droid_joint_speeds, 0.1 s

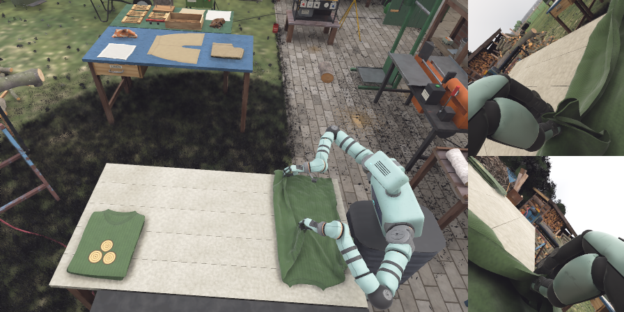R joints 85 80 -63 131 41 -85 113, 624 -206 55, 56 -1 -83, 83 0 56, 0, tips 14 37 102, 18 48 106, 4 42 103. L joints 80 81 -38 127 87 -70 60, 570 158 96, 23 -14 -96, -82 50 -27, 0, tips 15 -37 102, 18 -48 105, 7 -44 104. Torso joints 74. Base. Camera 929 903 1372, 0 -69 -73, -100 -5 4

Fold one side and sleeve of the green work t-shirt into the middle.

[-0.17, -0.03, -0.04, 0.11, -0.29, -0.11, 0.17, 1.00, 0.000, 0.000, 0.000, 0.000, 0.000, 0.000, 0.000, 0.000, 0.000, -0.27, 0.07, 0.05, 0.20, -0.17, 0.27, -0.10, 1.00, 0.000, 0.000, 0.000, 0.000, 0.000, 0.000, 0.000, 0.000, 0.000, 0.000, 0.000, 0.000, 0.00]
